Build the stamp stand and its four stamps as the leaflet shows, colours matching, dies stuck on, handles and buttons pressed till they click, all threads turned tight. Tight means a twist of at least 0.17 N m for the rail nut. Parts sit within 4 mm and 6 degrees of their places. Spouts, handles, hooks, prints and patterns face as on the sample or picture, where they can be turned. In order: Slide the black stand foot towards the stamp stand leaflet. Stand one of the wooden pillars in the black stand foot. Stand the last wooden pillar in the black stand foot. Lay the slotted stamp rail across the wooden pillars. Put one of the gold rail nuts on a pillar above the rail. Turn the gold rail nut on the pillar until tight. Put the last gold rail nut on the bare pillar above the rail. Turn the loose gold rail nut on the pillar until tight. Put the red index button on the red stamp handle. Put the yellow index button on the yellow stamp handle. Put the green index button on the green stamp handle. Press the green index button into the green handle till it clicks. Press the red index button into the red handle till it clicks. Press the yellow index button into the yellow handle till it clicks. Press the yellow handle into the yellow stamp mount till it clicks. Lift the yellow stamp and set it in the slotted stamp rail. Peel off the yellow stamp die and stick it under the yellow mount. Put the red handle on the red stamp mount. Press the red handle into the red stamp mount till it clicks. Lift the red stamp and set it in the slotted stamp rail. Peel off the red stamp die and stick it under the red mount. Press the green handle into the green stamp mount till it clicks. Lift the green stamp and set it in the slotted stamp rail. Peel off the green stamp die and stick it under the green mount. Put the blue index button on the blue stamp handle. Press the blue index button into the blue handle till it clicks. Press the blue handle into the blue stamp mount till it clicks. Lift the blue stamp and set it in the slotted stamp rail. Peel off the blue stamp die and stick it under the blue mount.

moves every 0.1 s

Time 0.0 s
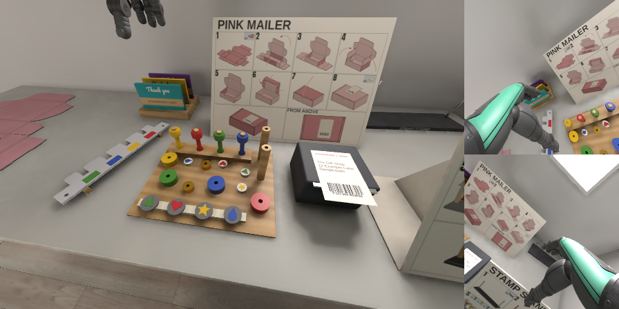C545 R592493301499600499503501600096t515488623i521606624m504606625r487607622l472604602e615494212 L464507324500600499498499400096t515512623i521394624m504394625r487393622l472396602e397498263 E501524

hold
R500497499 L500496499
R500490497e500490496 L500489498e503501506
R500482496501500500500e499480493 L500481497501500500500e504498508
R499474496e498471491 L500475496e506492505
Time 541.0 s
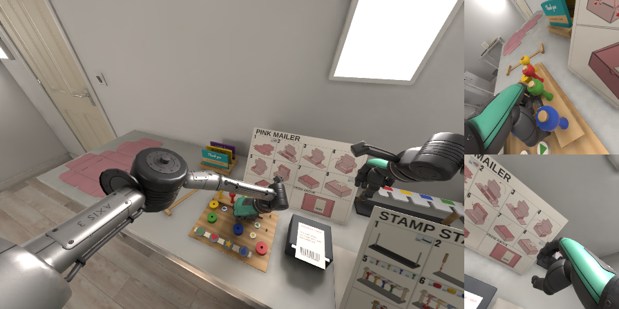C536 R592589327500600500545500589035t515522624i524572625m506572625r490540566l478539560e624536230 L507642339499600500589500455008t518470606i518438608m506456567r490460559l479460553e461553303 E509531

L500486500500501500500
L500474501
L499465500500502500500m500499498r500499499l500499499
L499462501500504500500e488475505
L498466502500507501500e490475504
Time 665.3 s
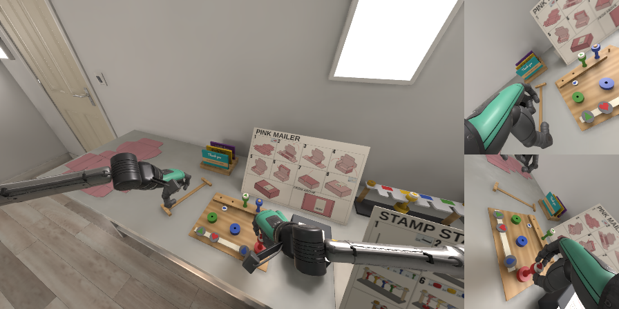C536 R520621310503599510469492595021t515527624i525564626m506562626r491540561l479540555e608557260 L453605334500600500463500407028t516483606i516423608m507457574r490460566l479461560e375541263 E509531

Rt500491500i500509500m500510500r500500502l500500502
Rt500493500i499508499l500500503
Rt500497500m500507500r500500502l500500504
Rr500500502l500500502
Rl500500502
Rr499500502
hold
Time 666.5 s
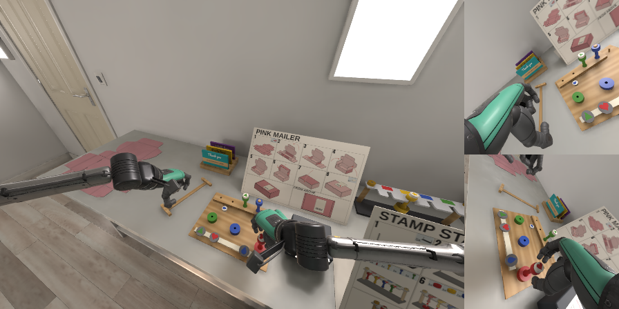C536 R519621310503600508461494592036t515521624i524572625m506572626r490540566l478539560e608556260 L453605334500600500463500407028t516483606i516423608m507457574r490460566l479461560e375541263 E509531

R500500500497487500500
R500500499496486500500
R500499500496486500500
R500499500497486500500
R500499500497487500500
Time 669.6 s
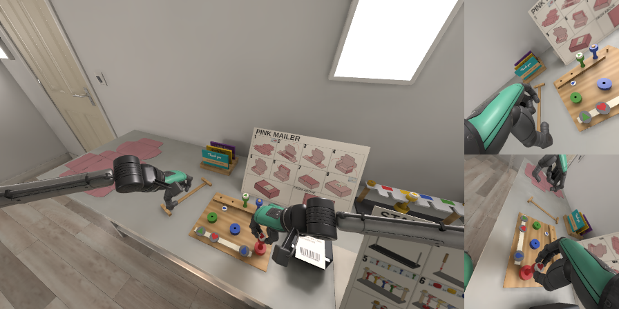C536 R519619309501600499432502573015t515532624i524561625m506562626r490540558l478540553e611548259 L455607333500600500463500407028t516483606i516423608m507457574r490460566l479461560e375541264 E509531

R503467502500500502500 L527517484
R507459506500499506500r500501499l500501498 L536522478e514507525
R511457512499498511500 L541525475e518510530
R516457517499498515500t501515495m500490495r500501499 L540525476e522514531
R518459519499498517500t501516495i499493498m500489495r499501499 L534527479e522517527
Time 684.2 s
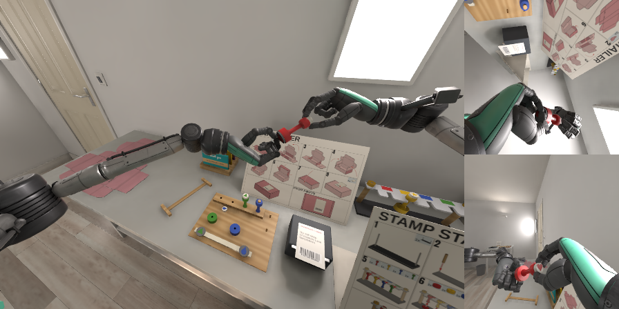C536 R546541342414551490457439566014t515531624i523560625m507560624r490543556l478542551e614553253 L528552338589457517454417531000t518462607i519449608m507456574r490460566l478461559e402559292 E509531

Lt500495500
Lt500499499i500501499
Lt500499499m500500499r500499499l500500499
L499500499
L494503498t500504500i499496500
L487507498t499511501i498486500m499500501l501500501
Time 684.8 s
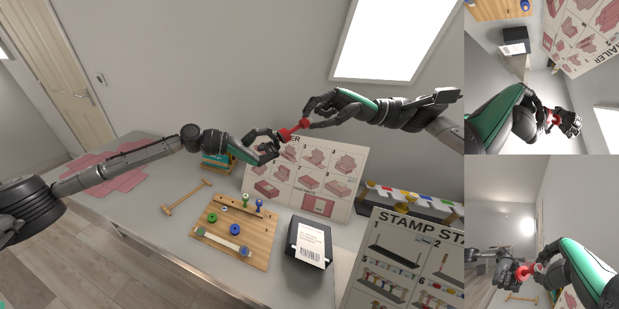C536 R546541342414551490457439566014t515531624i523560625m507560624r490543556l478542551e613553253 L527552337589457517454417531000t517462607i519448608m507456573r490459565l478461559e401559291 E509531

L479511496t499516500i497480500r500500501
L474513495t500514501i498484500m500500501
L477512495
L485508496t500503499
L493503499
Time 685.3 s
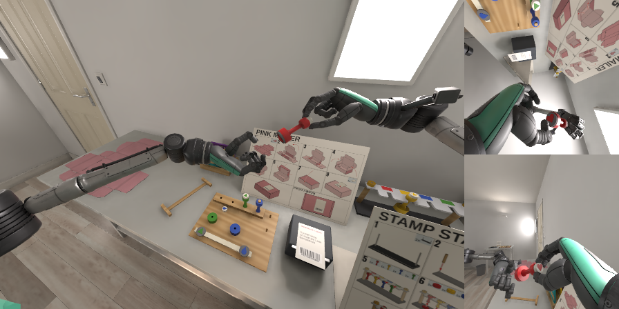C536 R546541342414551490457439566014t515531624i523560625m507560624r490543556l478542551e614553253 L516558335589457517454417531022t517479608i516427608m506456574r490459566l479461560e394561284 E509531

L498501500
hold
hold
hold
R502501498499501499500 L497501499501500500500t499505500i499496499
R505503497498504498500e504502492 L494503499502501501500
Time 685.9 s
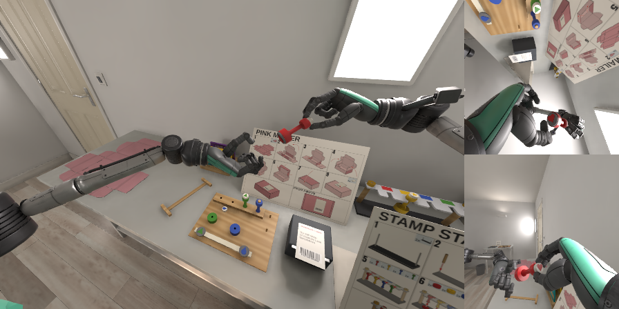C536 R546541342415551491457440567014t515531624i523560625m507560624r490543556l478542551e614553253 L515559335589457517454417530025t516481606i516425607m506456574r490459566l479461560e394561283 E509531

R510507495496508496500e508502484 L495502500506504503500i500497500
R513510492495511494500e512497478 L497500501510507505500t500501500
R517512491494513492500 L499499501513509507500
R518513490494514491500 L499499501514510508500
R518513490493514491500 L499499502515510508500
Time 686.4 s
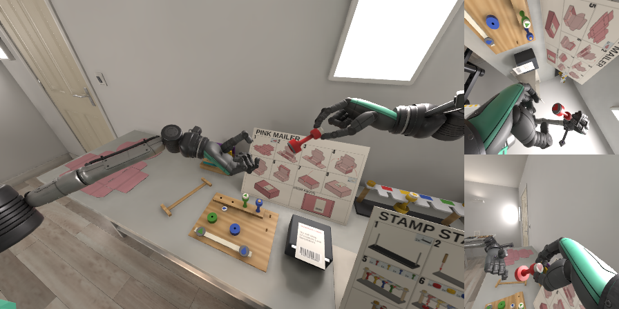C536 R554547338421562503466452581014t514531624i523560625m507560624r490543556l478542551e620550240 L513559335594466496467407518028t516483607i516423608m506456574r490459566l479461560e395560286 E509531

R518514490493514491500 L499498502515510508500
R518513491493515491500 L500498502514510508500e508488511
R518514491493515491500 L500498502514509508500
R518514491493514491500 L500498502514509508500
R517514490494514491500 L500498501514510508500
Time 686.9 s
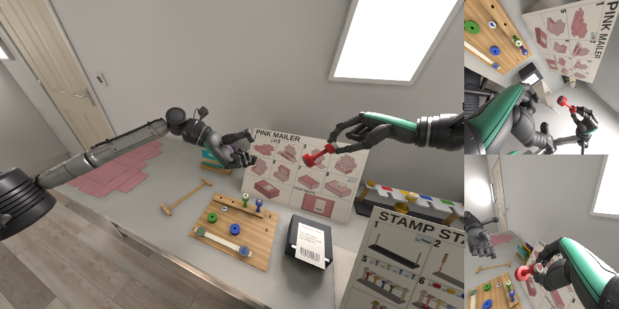C536 R565556334435574514483468593014t514531624i523560625m507560624r490543556l478542551e624543227 L513559335595483472482402497028t516483607i516423608m506456574r490459566l479461560e399555291 E509531

R517513491494515491500 L500498501515510508500
R517514491493515492500 L500498501515510508500
R517514491493515492500 L500498501514509508500
R518514491493514491500 L500497501514509508500
R518514492493514491500 L500497501514510508500
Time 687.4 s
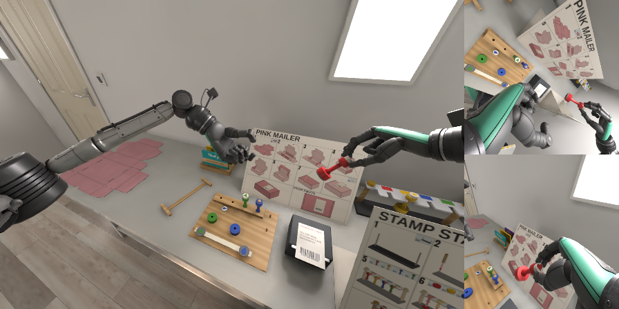C536 R575564330452585520505480598014t514531624i523560625m507560624r490543556l478542551e625538217 L513559335589506454493404474028t516483607i516423608m506456574r490459566l479461560e404550296 E509531

R519514492493515491500t502520493i500494498m498489494 L501498501514510508500
R520514493493515491500 L501498501514510508500
R522514494493515491500 L501498500515510508500
R524513495493515491500 L500497500515510507500
R526513495493515491500 L501497500514509507500
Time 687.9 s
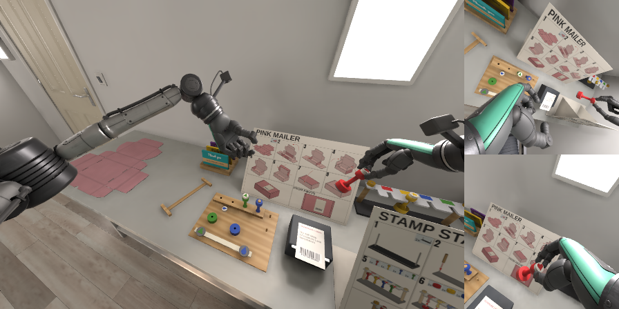C536 R587571326472594519530490595013t515532624i524561625m505560624r490543556l478542551e625537214 L513559335576531444499413450028t516483607i516423608m506456574r490459566l479461560e409545299 E509531

R528513496493515491500 L501498500514509508500
R529513497493515491500 L501498500514509508500
R531513498493515491500 L501498499513509507500
R532513498493515491500 L501498499511507506500
R532513498493514491500t500518494i498493498m501489495 L501499499508505504500
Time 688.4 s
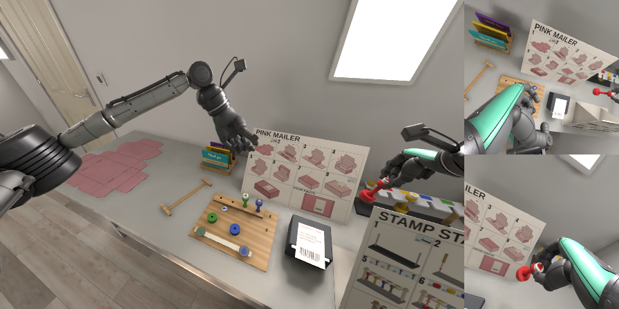C536 R604579325491599512553495585013t515532624i524561625m505560624r490543556l478542551e625538217 L513559335563553443500427432028t516483607i516423608m506456574r490459566l479461560e413540301 E509531

R533513499493515491500 L500499500505503502500
R533513499493515491500
R532513499493515491500
R531515501494514492500
R531517503494512492500
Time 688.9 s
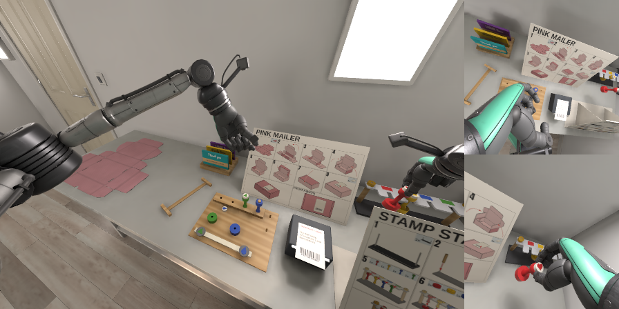C536 R622586324508600500572495569014t515532624i524561625m506560624r490543556l478542551e625542223 L513559335561555443499429430028t516483607i516423608m506456574r490459566l479461560e413539301 E509531

R528521507495509494500e498506516
R524524511497507495500
R520524514499505497500
R516524514499502498500
R512518511
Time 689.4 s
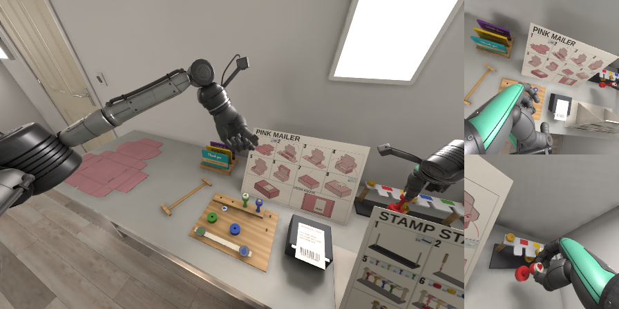C536 R633598330514599494578493562014t515532624i524561625m506560624r490543556l478542551e623546232 L513559335561555443499429430028t516483607i516423608m506456574r490459566l479461560e413539301 E509531

R507512508
hold
R500501501
hold
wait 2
R500499500500501500500
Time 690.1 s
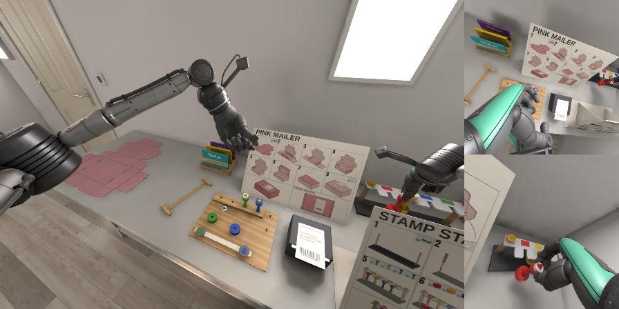C536 R634601331514599494578493562014t515532624i524561625m506560624r490543556l478542551e622548234 L513559335561555443499429430028t516483607i516423608m506456574r490459566l479461560e413539301 E509531

R500500500
R500505501501499500500
R500511502501498500500
R502516506501497500500
R504517511501497500500
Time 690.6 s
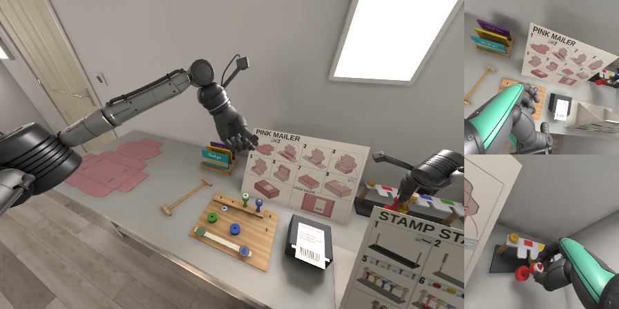C536 R635606333514599495576492564014t515532624i524561625m506560624r490543556l478542551e622549234 L513559335561555443499429430028t516483607i516423608m506456574r490459566l479461560e413539301 E509531

R506512517
R508504521t500518494i499492497m499489495
R508500521
R507500517
R504502510
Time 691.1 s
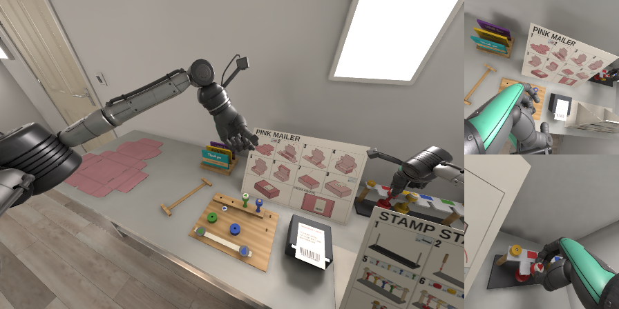C536 R639608342514599496576492565013t514532624i524560625m505560624r490543556l478542551e619552242 L513559335561555443499429430028t516483607i516423608m506456574r490459566l479461560e413539301 E509531

R501504504
hold
R500502499
hold
R500502499500500500500
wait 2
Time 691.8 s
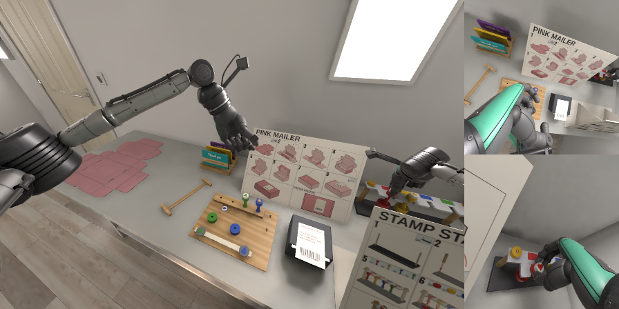C536 R639609343515599496576491565013t514532624i524560625m505560624r490543556l478542551e619553243 L513559335561555443499429430028t516483607i516423608m506456574r490459566l479461560e413539301 E509531

R500501499t500509498i499496499m501495498
Rt500499500i500499500m500499500
R501500500i500501500m500501500
Rt500499500i500502500m499502500
R500500499t500499500i500503500m500502500
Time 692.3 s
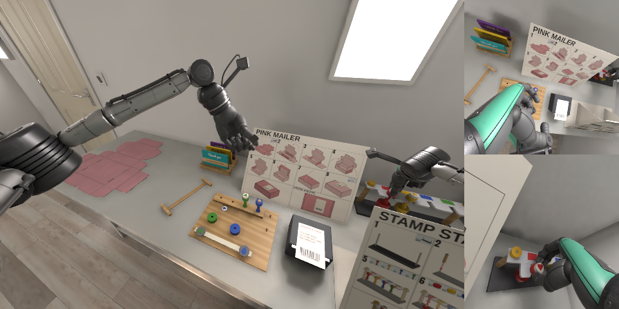C536 R639609343514599496576491565017t514529624i524562625m505562625r490543556l478542551e618553243 L513559335561555443499429430028t516483607i516423608m506456574r490459566l479461560e413539301 E509531

Rt500498500i500503500m500503500
Rt500495500i500505500m500506500r500498503l500499503
R500500500t501496500i500505500m501506500r500497504
Rr500498506l501498506
hold
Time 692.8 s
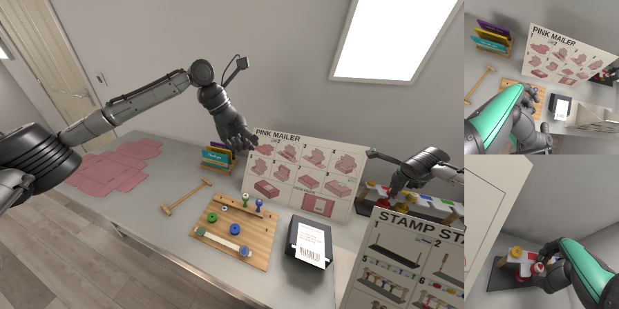C536 R639609343515599496576491565028t515525624i524568625m506569625r490540561l478540556e619553243 L513559335561555443499429430028t516483607i516423608m506456574r490459566l479461560e413539301 E509531

R500498500i499501500l500500503
R500493500r500500502l500500502 L495502500501501501500
R499485499r500500502 L488505500503502502500e491497496
R496474499r500500502 L477510500506504503500
R490467498t500498500i500502500m500502500r500500502l501500501 L467513501509506505500
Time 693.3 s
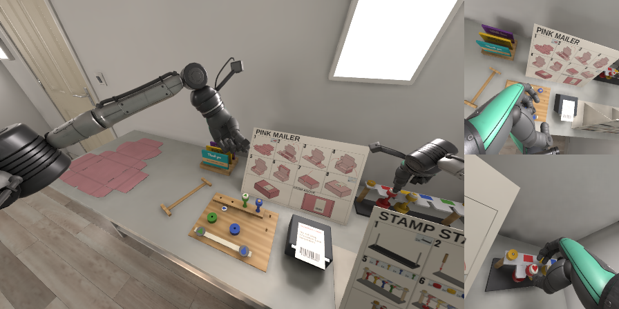C536 R638601343514599496576491564029t515525624i523569625m506569625r490540565l478539559e619551243 L506563335557561444499433426028t516483607i516423608m506456574r490459566l479461560e409539299 E509531

R475472495 L459517502511507506500
R461484492t500498500e502494498 L455520502512508506500
R451494491 L453521502512509507500
R446499490 L453520502512509507500
R443501491 L454520502512508507500e472500475
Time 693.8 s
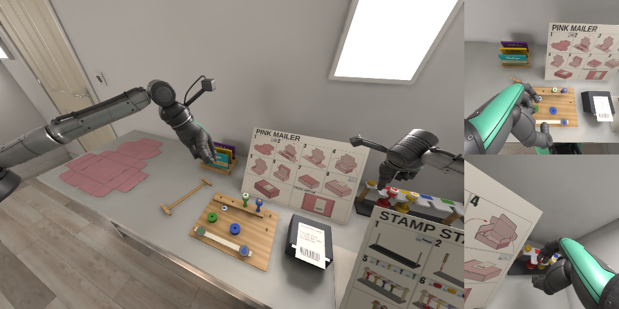C536 R616595339515599497576491564033t515523624i523571625m506571625r490540566l479539559e619549242 L482573337541577452493450414028t516483607i516423608m506456574r490459566l479461560e394541289 E509531

R443502492500499501500 L454521501512508507500e473499473
R443503494 L454521501512508507500
R444503497499498502500 L454521501512508507500
R444504500499498502500 L453521501512508507500
R444505503500497502500e483509526 L453521501512508507500
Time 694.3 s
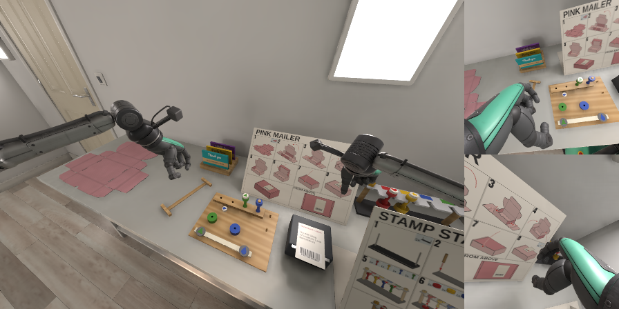C536 R586597337513599497574492567033t515523624i523571625m506571625r490540566l479539559e614554252 L457585338525591466485468406028t516483607i516423608m506456574r490459566l479461560e381541274 E509531

R445506505500497503500e481508527 L453521501512508507500
R445505507500496503500e478509528 L454521501513509507500
R445506509500496503500e474510529 L454522501513509507500
R445506510500496503500e472509528 L454521501512508507500
R445507510501496503500e470509526 L454521501512508507500
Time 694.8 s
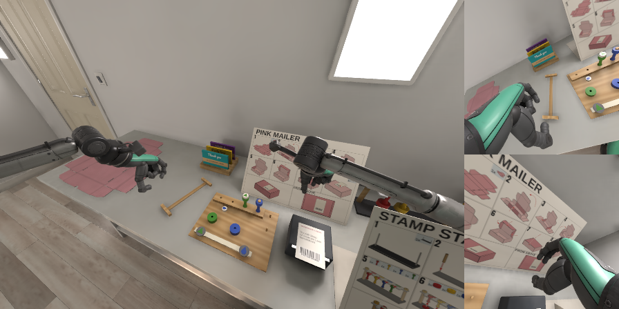C536 R557600341508600498570496572033t515523624i523571625m506571625r490540566l479539559e602559267 L432597339509598484473487405028t516483607i516423608m506456574r490459566l479461560e372539256 E509531

R445507509501495503500e468509525 L455521500512508506500
R445507509500495503500e466508523 L460519500510507505500
R445506509500496503500e464506522 L467515500508505505500
R445506510501496503500e463505520 L478510501506503504500
R446507510501496503500e462505517 L486506500504502502500
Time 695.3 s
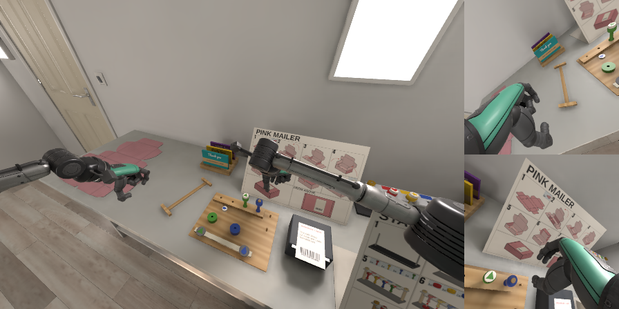C536 R528603347504600499564498577033t515523624i523571625m506571625r490540566l479539559e583562279 L415605340500600499464499407028t516483607i516423608m506456574r490459566l479461560e370536245 E509531

R448509509501496503500e462505514 L494502500
R453512508501496503500e465504511 L498500500
R467519505500497503500
R482524503
R494522501
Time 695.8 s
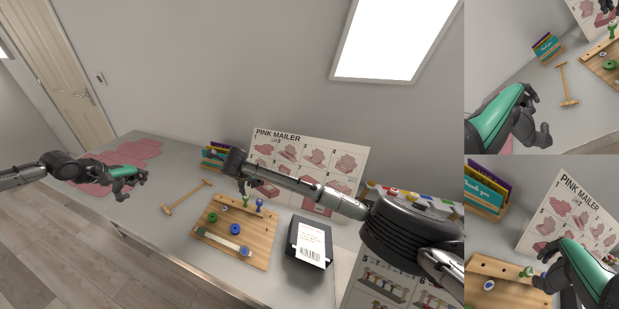C536 R510613350500600499560500580033t515523624i523571625m506571625r490540566l479539559e568565283 L414605340500600500463500407028t516483607i516423608m506456574r490459566l479461560e370536244 E509531

R499516500
R501508499
hold
R500500500
hold
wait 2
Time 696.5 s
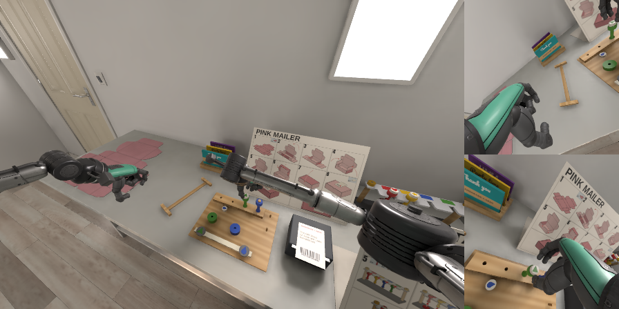C536 R510616350500600500560500580033t515523624i523571625m506571625r490540566l479539559e567567283 L414605340500600500463500407028t516483607i516423608m506456574r490459566l479461560e370536244 E509531

Re502494502
Re503486505
R500499500500499500500e504480507
Re503480506
R500499500500500500500
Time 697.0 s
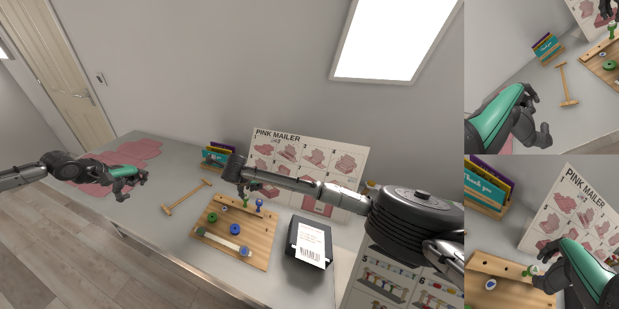C536 R510616350500600500560500580033t515523624i523571625m506571625r490540566l479539559e568561285 L414605340500600500463500407028t516483607i516423608m506456574r490459566l479461560e370536244 E509531

R500499500
hold
hold
R500503499
R500507499500500499500
R500510499
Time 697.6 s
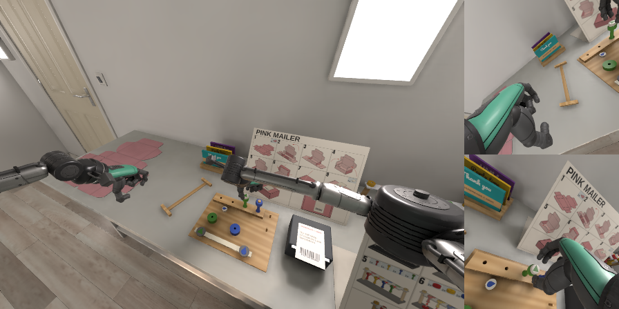C536 R510617350501600500560500580033t515523624i523571625m506571625r490540566l479539559e568561285 L414606340500600500463500407028t516483607i516423608m506456574r490459566l479461560e370536244 E509531

R499510500499500499500
R500509500
R500507500500500500500
hold
hold
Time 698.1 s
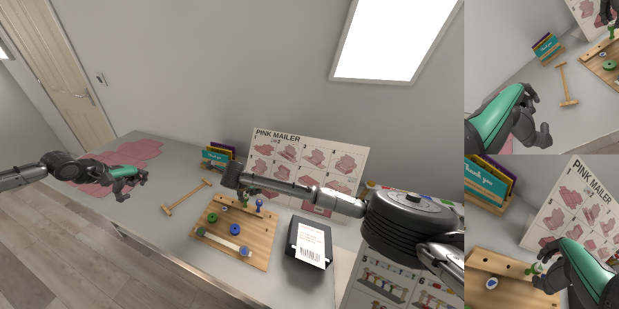C536 R510622350501600499560500580033t515523624i523571625m506571625r490540566l479539559e567563285 L414606340500600500463500407028t516483607i516423608m506456574r490459566l479461560e370536244 E509531

hold
R500500500
Rt500503500i500498500m500498500
Rt500505500i500496500m500496500
hold
Rt500504500i500496500m500496500
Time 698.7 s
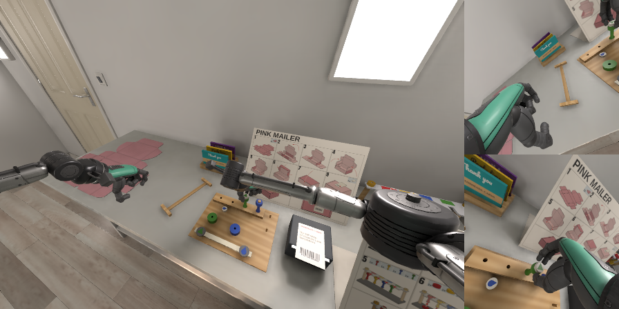C536 R510622350501600499560500580025t515527624i523567625m506567625r490540566l479539559e567563285 L414606340500600500463500407028t516483607i516423608m506456574r490459566l479461560e370536244 E509531

Rt500503500i500496500m500496500
Rt500503500i500496500m500496500
Rt500504500i500496500m500496500
Rt500501500i500496500m500496500
Rt500499500i500501500m500498500
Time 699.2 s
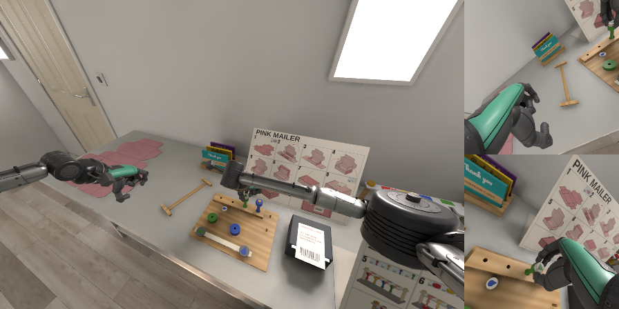C536 R510622350501600499560500580018t515529625i524563625m506562625r490540566l479539559e567563285 L414606340500600500463500407028t516483607i516423608m506456574r490459566l479461560e370536244 E509531

Rt501508498i500498499m500498499r500500499
Rt502517495i499494498m500495497r500500497l500500498
hold
Rt501513496i499493498m500493497r500500497l501500497
Rm500492497r500500497
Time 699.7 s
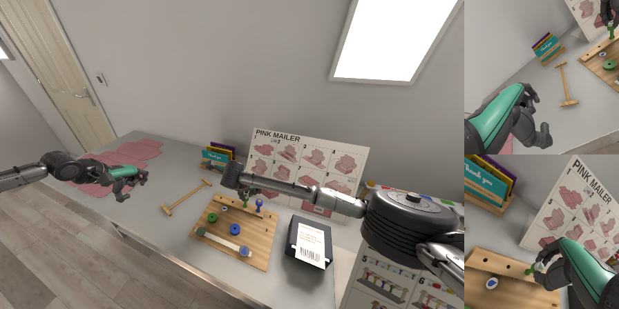C536 R510622350501600499560500580015t515532624i524563625m506563625r490540562l479539556e567563285 L414606340500600500463500407028t516483607i516423608m506456574r490459566l479461560e370536244 E509531

Rl501501498
Rr500500497l500500498
hold
R500499500r500501497l500500498
R500494500
R499486499e502492503
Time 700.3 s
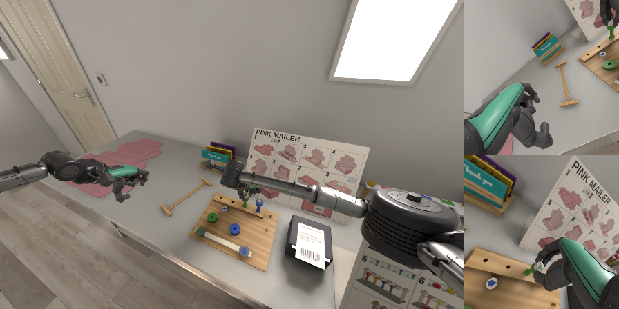C536 R509620350501600499560500580015t515532624i524562625m506562625r490541558l479540553e567562285 L414606340500600500463500407028t516483607i516423608m506456574r490459566l479461560e370536244 E509531

R495476497500498500500r500501498l500501498e502487504
R488469495500496500500
R474471490501492499500
R461479484501488499500r499502499l500501499
R452484481501486499500
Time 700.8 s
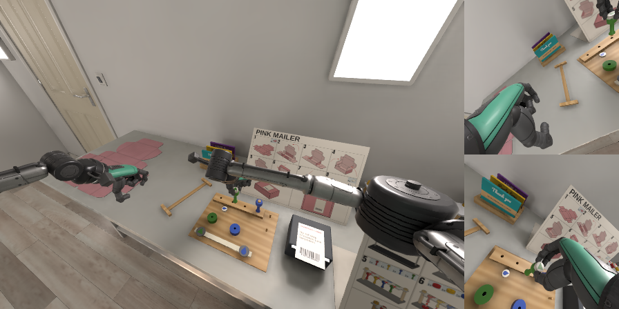C536 R497607345502600501549498587015t515532624i524562625m506562625r490543556l478541551e564557287 L414606340500600500463500407028t516483607i516423608m506456574r490459566l479461560e370536244 E509531

R451486481501485499500e476493505
R456488483501486500500e478492504
R464490485500489500500
R476493489500492500500
R485496494500495500500
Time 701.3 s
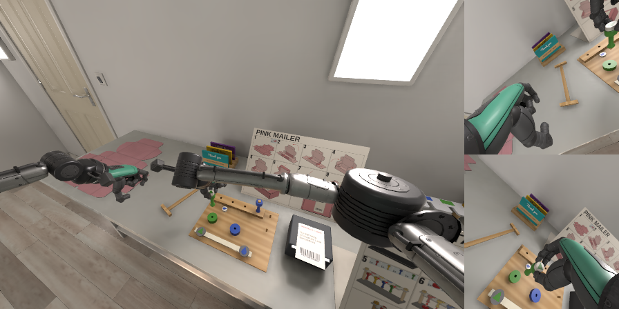C536 R478602337503600502530497595015t515532624i524562625m506562625r490543556l478542551e553554289 L414606340500600500463500407028t516483607i516423608m506456574r490459566l479461560e370536244 E509531

R493498497
hold
hold
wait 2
R500506500
R500514500501500501500
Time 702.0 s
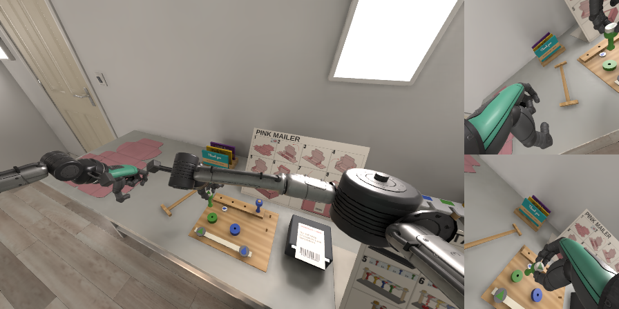C536 R477603337503600502529497596015t515532624i524562625m506562625r490543556l478542551e552555289 L414606340500600500463500407028t516483607i516423608m506456574r490459566l479461560e370536244 E509531

R499525500
R499531500
R499526500m500491496
R500517500e500505499
R500508500
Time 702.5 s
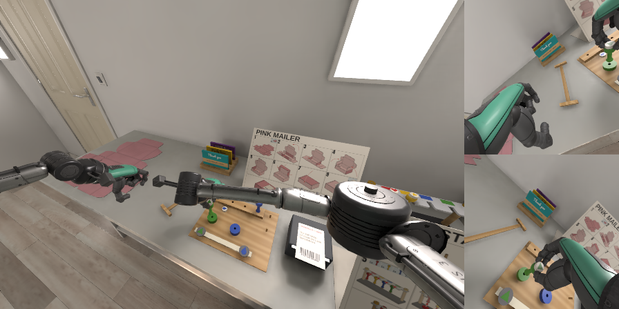C536 R477615337502600503529497596015t515532624i524562625m506562625r490543556l478542551e551560287 L414605340500600500463500407028t516483607i516423608m506456574r490459566l479461560e370536244 E509531

hold
hold
hold
hold
R501503501500499500500
R502507502e501508497
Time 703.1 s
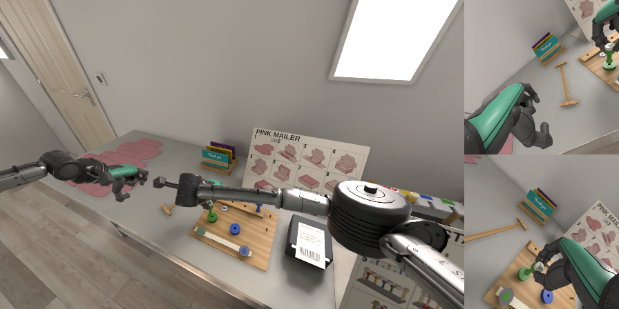C536 R477616337502600503529497596015t515532624i524562625m506562625r490543556l478542551e551560287 L414605340500600500463500407028t516483607i516423608m506456574r490459566l479461560e370536244 E509531

R503508502e501511496
R502508501e500511496
R501508500
R500508499
R500509499t501516495i498493498m499490495
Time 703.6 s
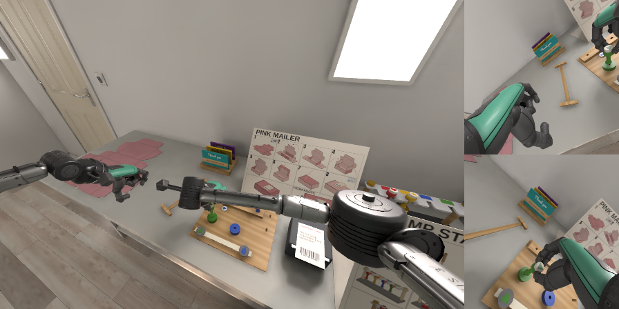C536 R477619338501600504528496596015t515532624i524562625m506562625r490543556l478542551e551564286 L414605340500600500463500407028t516483607i516423608m506456574r490459566l479461560e370536244 E509531

Rt502518495i498492498m499489495
R501508500t502519494
Ri499491497
hold
hold
